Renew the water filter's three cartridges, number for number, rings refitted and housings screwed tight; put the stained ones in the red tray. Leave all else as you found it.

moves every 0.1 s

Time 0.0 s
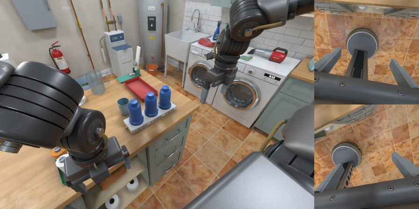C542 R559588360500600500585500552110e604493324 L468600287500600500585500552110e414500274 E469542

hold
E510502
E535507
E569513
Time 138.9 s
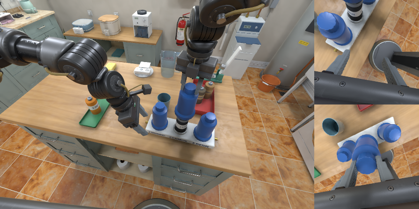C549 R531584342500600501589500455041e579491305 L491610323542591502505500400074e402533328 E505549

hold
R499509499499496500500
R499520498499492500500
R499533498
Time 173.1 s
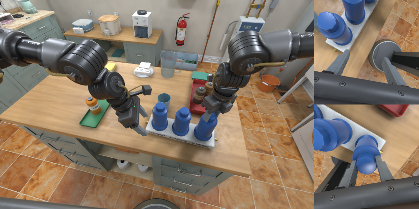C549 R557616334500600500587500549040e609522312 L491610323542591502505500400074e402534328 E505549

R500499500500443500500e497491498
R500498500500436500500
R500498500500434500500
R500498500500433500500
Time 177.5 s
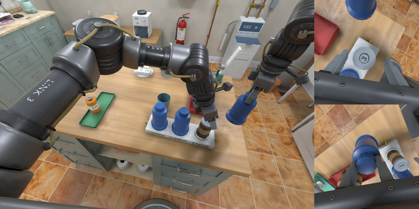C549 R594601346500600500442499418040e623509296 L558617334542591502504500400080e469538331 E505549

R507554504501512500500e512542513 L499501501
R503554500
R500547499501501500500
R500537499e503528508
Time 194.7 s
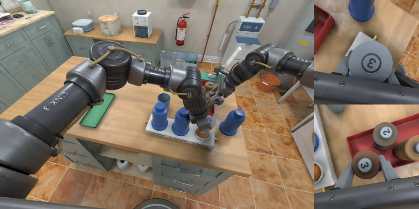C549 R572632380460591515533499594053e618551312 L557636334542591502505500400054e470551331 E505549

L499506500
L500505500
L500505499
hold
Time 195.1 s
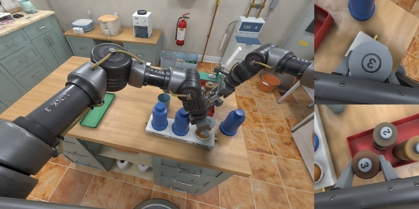C549 R572632380460591515533499594053e618551312 L558637335542591502505500400054e470553331 E505549

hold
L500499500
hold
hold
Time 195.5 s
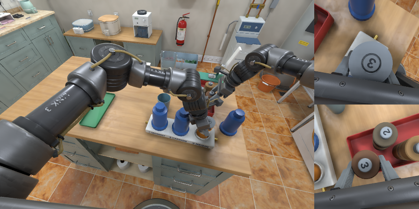C549 R572632380460591515533499594053e618551312 L558637335542591502505500400054e470553331 E505549

hold
hold
R499512500 L499500499500500500520
R499524500
R499531499499501500500 L500500500
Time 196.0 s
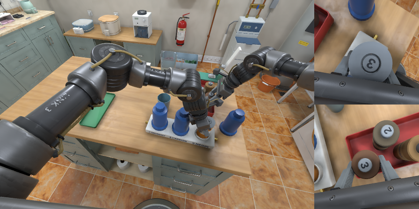C548 R572636380460591515533499594053e617554313 L558637335542591502505500400062e471553331 E505549

R500525500
R500518500
R501522498
R501523498
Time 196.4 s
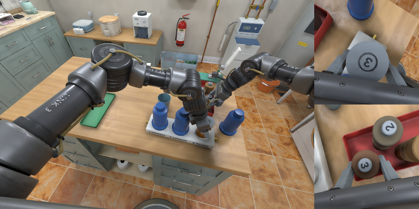C548 R572639382460590516534499594053e616557315 L558637335542591503505500400074e471553333 E505549

R501523498499500499519
hold
hold
hold
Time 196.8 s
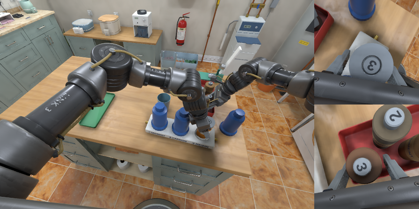C549 R572645379460591514534500594072e615559312 L557637334542591502505500400074e470553330 E505549

R499494498500500500508 L498496497
R498483498 L498487497
R500470500 L499476499
R501453500500498499500 L500458501
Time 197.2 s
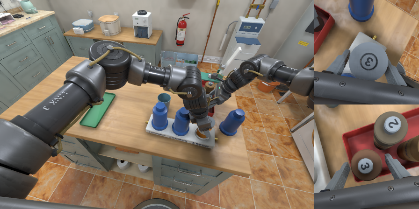C548 R572639380460591514534500594080e616557313 L558633335542591502505500400074e470550332 E505549

R503443495500492498500 L496445501e493460500
R509450483499475495500 L482441501501498500500e478457503
R515466471499458491500 L464448502501496500500e463463506
R520482466500447488500 L447466505500493500500e448475509
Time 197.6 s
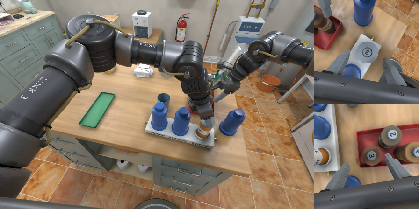C548 R575622375463593503507499600080e615542314 L551613335542591504508501400074e462536333 E505549

R521488467501443488500 L436480509499491500500e438484509
R523491468503442488500e485462500 L430490509499490500500e433492507
R524491468505443489500e495466494 L430491508499491500500e432493502
R525490467508442491500e508471487 L430490506500491500500e432493498
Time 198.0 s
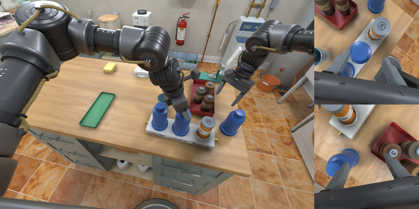C549 R584618362483598487437499577080e611528312 L527606338542590509520500402074e438531334 E505549

R525489468509443493500e519479482 L431489506500491500500e433492493
R524489470510443494500e527481477 L431490507500490500500e432493488
R521490474511446496500e530484473 L431491508499491501500
R517492478509454498500e531492474 L430492508499491501500
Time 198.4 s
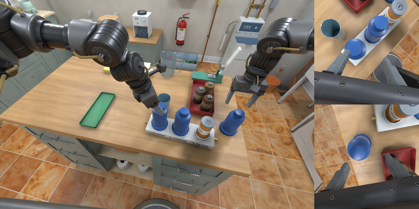C548 R593614351499600494401500513080e620521305 L500602341541590514532501405074e412528331 E505549

R512494484507466500500e525498479 L431491507499491500500
R507497491504481500500e515501488 L431490507500490500500
L430491507500490500500
L430490508500491501500
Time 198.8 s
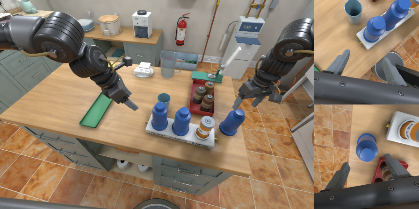C548 R596612347500600501402500482080e627520299 L474598343539590519543501410074e388527320 E505549

R499500500499500500500 L430491508499491500500
L432490508500491500500
L437491507500491500500e458506459
L449492505500493501500e470502467
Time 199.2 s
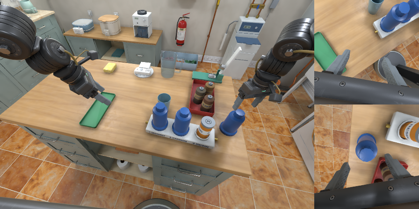C549 R596612347500600500402500481080e627520299 L448595346537590523554500416074e368530303 E505549

L464494504500495501500
L481497502
hold
hold
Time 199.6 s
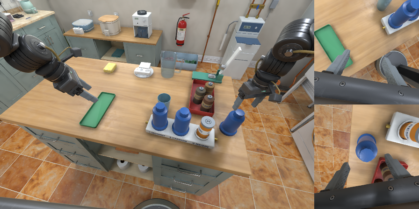C549 R596612347500600500402500482080e627520299 L439593347535590525557500418074e363531297 E505549

hold
L500500500
R500505500500500500484
R500515500
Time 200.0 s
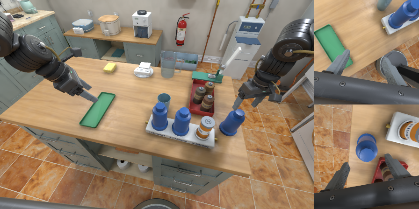C548 R596613347500600500402500482080e627520299 L439593347535590525557501418074e363531297 E505549

R500525500501500500480
R500531500
R500528500e503522505
R500522500e503520504
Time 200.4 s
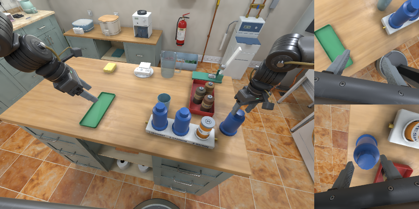C549 R596623347500600500402500482060e627527301 L438593347535590525557500418074e363531297 E505549

R500513500500500500470e503515502
Re503508500
hold
hold
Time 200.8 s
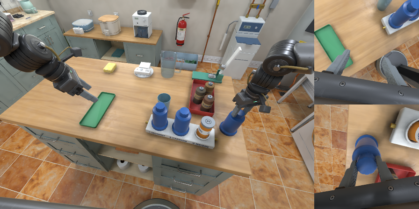C549 R596626347500600500402500482041e628531302 L439593347535590525557500418074e363531297 E505549

R500493500
R500482500
R500464500
R500447499
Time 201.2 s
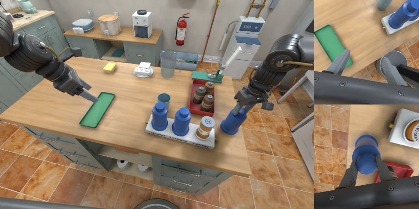C549 R596620347500600500402500482040e628528300 L438593347535590525557500418074e363531297 E505549

R497436498500497500500e496461487
R494432497500491500500e489451486
R487437496500479500500e484450487
R479446494500464500500e482457489
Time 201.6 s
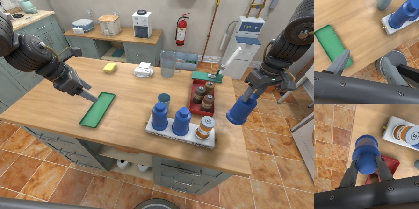C549 R594596346500600501405500470040e626511295 L439593347535590525557501418074e363531297 E505549

R473461491500452500500e482468494
R471477490500447499500
R470489490500446500500
R470496490500446500500
